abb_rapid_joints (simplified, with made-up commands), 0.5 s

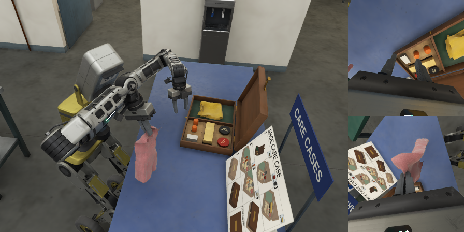R joints 143 32 -93 104 118 -97 -17, 366 -99 309, 38 -1 -92, -92 0 -38, 3. L joints 122 67 -93 121 110 -95 22, 364 246 163, 16 -11 -98, 57 82 0, 50. Torso joints 281. Base. Camera 731 -731 1037, -29 69 -66, 91 41 3
T_ROB_R: MoveAbsJ [143.1,32.3,-93.1,104.0,118.1,-96.9,-17.5], v10, fine, tool0;
T_ROB_R: g_MoveTo 2.5;
T_ROB_L: MoveAbsJ [121.5,67.3,-93.3,121.1,110.0,-95.0,21.6], v10, fine, tool0;
T_ROB_L: g_MoveTo 49.9;
Set_torso [281.0];
Set_base [0.0,0.0,0.0];

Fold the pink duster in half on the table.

T_ROB_R: MoveAbsJ [143.1,32.1,-93.1,104.0,118.2,-96.8,-17.2], v150, fine, tool0;
T_ROB_R: g_MoveTo 0.0;
T_ROB_L: MoveAbsJ [121.6,67.5,-93.3,121.3,110.0,-95.1,21.6], v150, fine, tool0;
Set_base [0.0,0.0,8.6];
